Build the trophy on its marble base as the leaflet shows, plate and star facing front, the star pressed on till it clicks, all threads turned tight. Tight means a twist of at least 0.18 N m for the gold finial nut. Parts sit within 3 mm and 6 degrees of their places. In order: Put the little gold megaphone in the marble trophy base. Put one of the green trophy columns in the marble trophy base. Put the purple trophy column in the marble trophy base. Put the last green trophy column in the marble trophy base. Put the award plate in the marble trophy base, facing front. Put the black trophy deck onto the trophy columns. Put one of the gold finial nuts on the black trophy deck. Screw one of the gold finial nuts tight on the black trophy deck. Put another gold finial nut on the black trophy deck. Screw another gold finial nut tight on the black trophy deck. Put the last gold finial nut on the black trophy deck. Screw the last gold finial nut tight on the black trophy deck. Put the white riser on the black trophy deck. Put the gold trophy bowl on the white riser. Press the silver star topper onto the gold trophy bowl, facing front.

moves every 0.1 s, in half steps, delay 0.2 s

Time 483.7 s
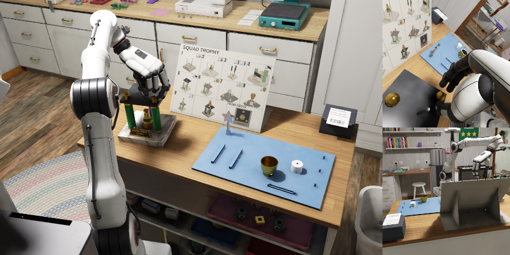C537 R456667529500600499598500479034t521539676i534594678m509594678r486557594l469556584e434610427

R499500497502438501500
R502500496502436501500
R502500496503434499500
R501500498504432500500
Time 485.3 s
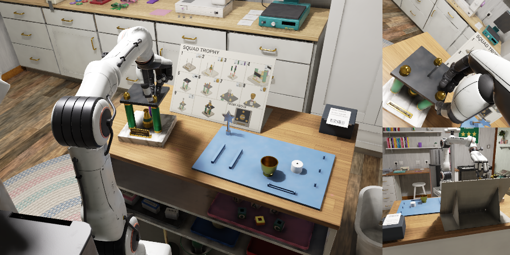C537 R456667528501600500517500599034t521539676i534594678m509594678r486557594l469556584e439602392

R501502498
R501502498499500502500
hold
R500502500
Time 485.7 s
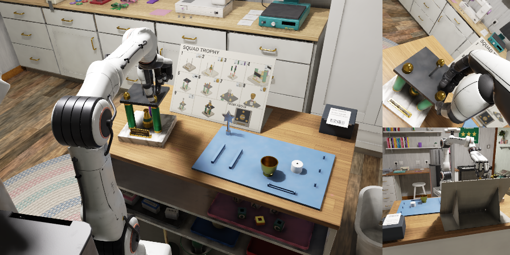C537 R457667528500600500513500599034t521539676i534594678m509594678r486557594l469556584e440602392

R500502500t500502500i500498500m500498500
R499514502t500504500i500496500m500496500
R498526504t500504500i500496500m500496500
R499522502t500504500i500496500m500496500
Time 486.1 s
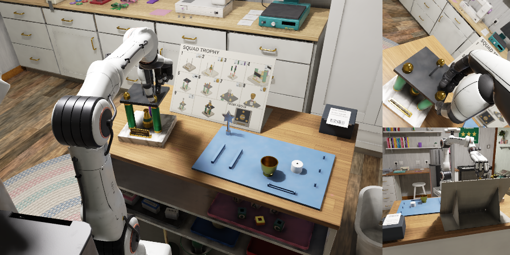C537 R457667528500600500513500599032t521540676i534593678m509593678r486557594l469556584e440602393

Rt500503500i500496500m500496500
Rt500503500i500496500m500496500
R498502499500502500500t500503500i500496500m500495500
R498502499500510500500t500504500i500496500m500501500
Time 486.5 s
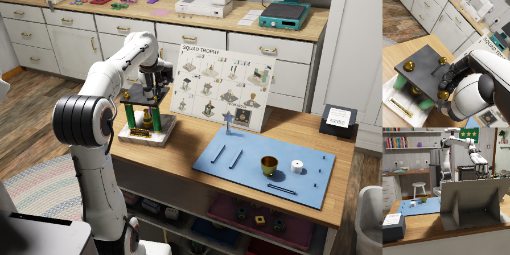C537 R457670528500600500513500599022t522544676i534588678m509588678r486557594l469556584e440602393

R498502499500520500500i500498500m500501500
R498502499500528500500t500505498i499497499m500496498r500500499
R498502499500532500500t502518494i498491497m500489496r500500496l501500497
R500502500501534498500t504529489i497486495m499483493l501501496
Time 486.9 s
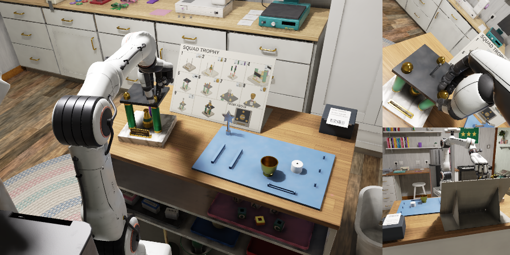C537 R456670528500600500523500597019t521547677i534586678m509588678r486557594l469556584e439602393

R500502500501536498500t504531488i497485494m499483493r500500496
R500500500500540500500t506531488i497485495m499483493r500500496l501501496
R502500501498542499500t507525491i498489496m499486494r500500496
R503500499498544499500m499485494r500501496l501501497
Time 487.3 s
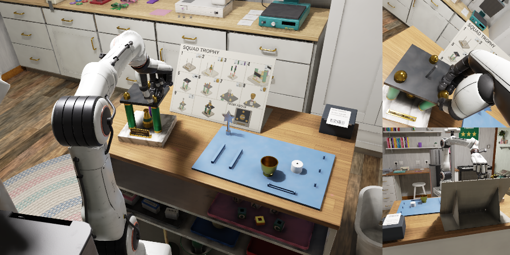C537 R456671529499600501548500588014t518549675i534583677m509586678r486557590l470557580e439602394

R501500498498542499500t511528490i497489496m499483493r500501496l500501497
R503500499498526499500t512531488i497488495m500481491r500501496l500501497
Rt513531488i496487495r500501496l500501497
Rt514531488m499481491r500501497l500501497
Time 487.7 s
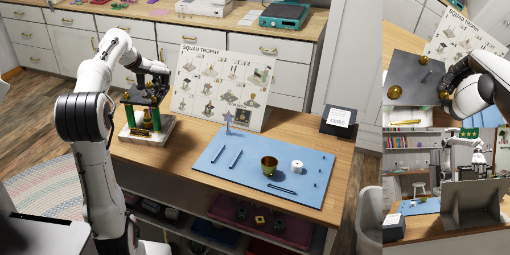C537 R456671529500600501572500569014t515549675i534582677m508587678r486558584l470558576e439602398

R503500499500502500500t515532488r499501497
hold
R504500497t516532487r499502499l500500499
R504500497498504499500
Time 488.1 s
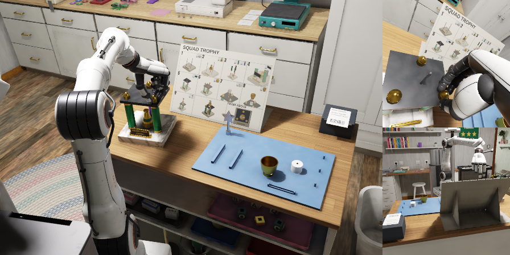C537 R456671529500600500573500568014t515549675i534582677m508586678r486558580l469559573e439602399

R504500497498518499500
R504500497500534500500t507530488r500502499
R504500497500544500500
R506500496500548500500
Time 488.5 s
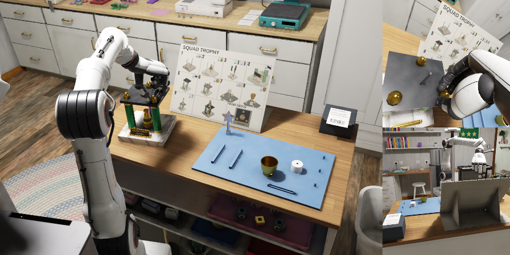C537 R455671529500600501581500559013t522550675i534581677m508587678r485560580l469559572e438603402

R505502494497548501500t499526490i497488495m500477490
R504502491497542501500
R498504490497524501500t491515494m499483492
Ri499488496m499484493
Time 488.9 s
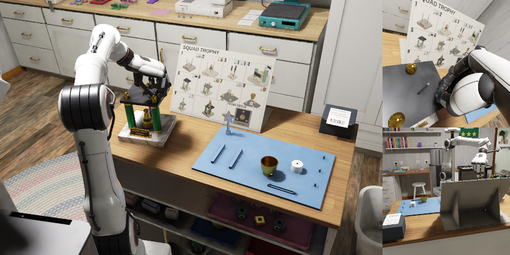C537 R457670530500600502596499529000t535569669i532579676m509582677r486561579l469559572e437604411

R493504492496502500500
Ri498485495
Rt490512495m498483492
Rt494511496
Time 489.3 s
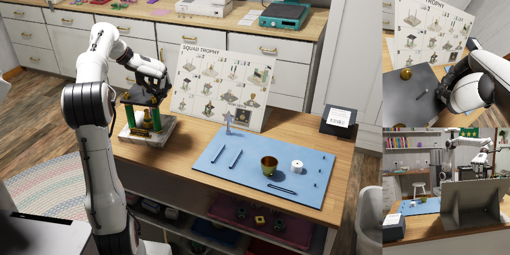C537 R457670530501600501597499525000t535570669i533582677m509582678r486561579l469559572e436605413

R493504492t492501500i499490496m499490495r500499502l501499502
Rt489483505i500502499m501503499r500498506l501498507
Rt487470507i501511500m501511500r500495510l501498508
Rt487470507i501511500m500512500r500497511l501497510
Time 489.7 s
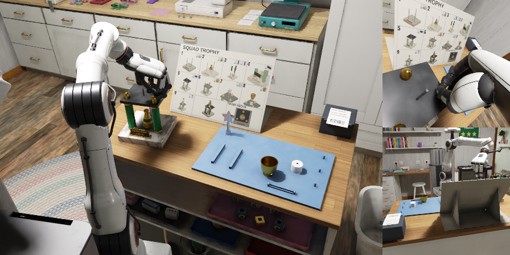C537 R457670530501600501597499525000t535570669i533583678m508582678r486560581l469559573e436605413

Rt485470507m500511501
Rt490483502m500504500r500501504
Rt497496500r500500502
Rt501503499m500498500r500500501
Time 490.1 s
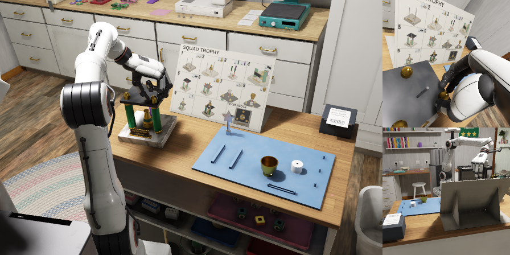C537 R456670529501600500597499525036t521538677i534594678m509595678r486557592l470555584e436605412

hold
hold
R500492500
R501482498
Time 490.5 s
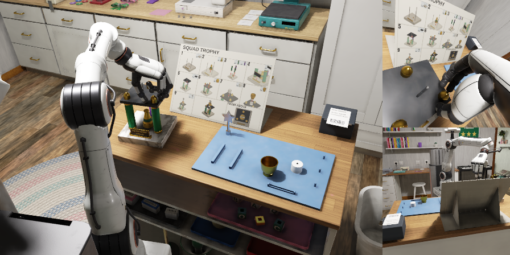C537 R456670529501600500597499525035t521538676i534594678m509594678r486557594l470555584e436605413

R501478498
R501482498
R500490500
hold
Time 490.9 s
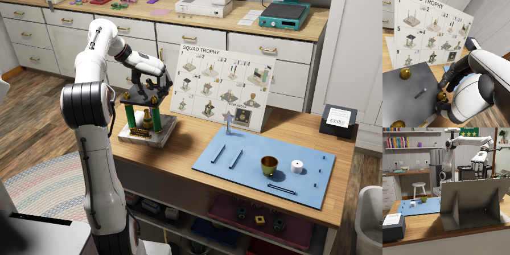C537 R456666529500600500597500525035t521538676i534594678m509594678r486557594l470555584e436605412

hold
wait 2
Rt500495501i499508502m500495497
Rt500479503i496525504m498478480
Rt501465503i495541502m499467453
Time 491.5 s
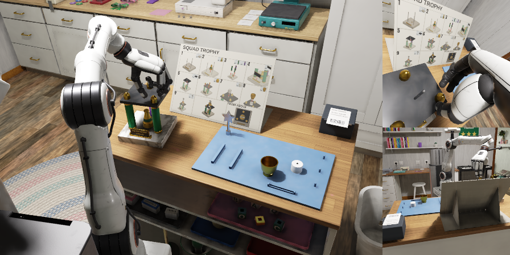C537 R456666529500600500597500525035t521538676i534594678m509594678r486557594l470555584e436605413

Rt501454498i494542497m500477445
Rt501466496i492529494m502492457
Ri493514496m501499478
Ri495505498m501497490
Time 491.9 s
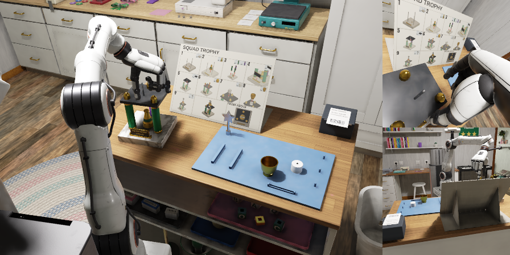C537 R456666529500600500597500525083t522496678i528640679m508562624r486557594l470555584e436605413

Rt500498499m500500492
Rm500501495
hold
hold
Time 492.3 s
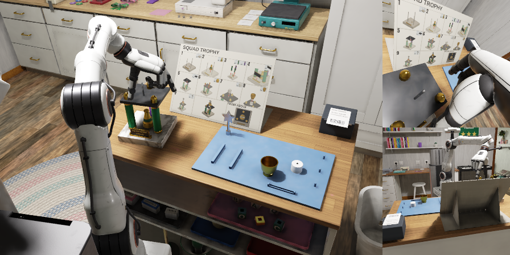C537 R456666529500600500597500525099t522485675i522648676m509561607r486557594l470555584e436605413

hold
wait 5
R512490493500498500500t500511502i500489502
R529484485500496500500t500517502i500483502
R557494474496490500500t500517501i500484501
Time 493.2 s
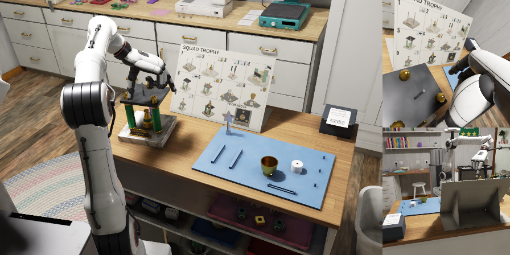C537 R458664528501600500596499526091t522490676i522642678m509562606r486557594l470555584e436605412

R580514463492482498500t499512500i499488500
R593522458491478496500t499511500i499489500
R594524457491474496500t500513500i500488500
R593526458490472493500t500513500i500489500
